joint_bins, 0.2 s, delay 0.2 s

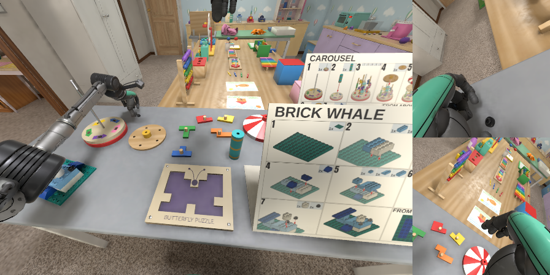R joints 137 15 -75 78 -99 102 -119, 544 15 394, 0 0 -100, 100 0 0, 96, tips 15 -12 123, 21 106 124, 4 106 125, -13 107 122, -28 104 102. L joints 81 34 -40 47 41 -62 17, 762 400 23, 1 -1 -100, -97 -25 -1, 27, tips 16 -18 107, 16 -76 107, 6 -44 74, -10 -40 66, -21 -39 59. Torso joints 131. Base. Head 5 28. Camera 213 8 407, 71 8 -70, 8 -100 -2

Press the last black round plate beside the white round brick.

128 128 128 128 128 128 128 255 128 128 128 128 128 128 128 128 128 128 128 128 128 128 128 127 127 128 125 128 131 127 48 128 128 128 128 131 128 128 128 128 128 128 128 128 128 128 128 128 128 128 128 128
